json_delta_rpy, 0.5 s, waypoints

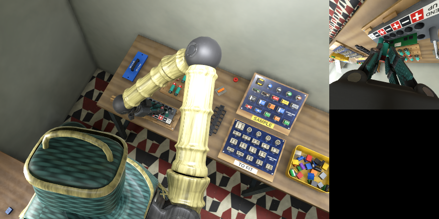R 529 25 917, 39 -55 -74, 82 57 1, 17. Base. Camera 64 -168 2269, 33 11 -94, 34 -94 1

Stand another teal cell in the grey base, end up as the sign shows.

{"arm": {"position": {"x": -1.4, "y": -1.3, "z": -9.9}, "rotation": {"roll": -2.6, "pitch": -1.6, "yaw": 4.4}, "grip": 0.00}, "base": {"forward": -0.1, "left": 0.0, "turn_left": 0.0}}
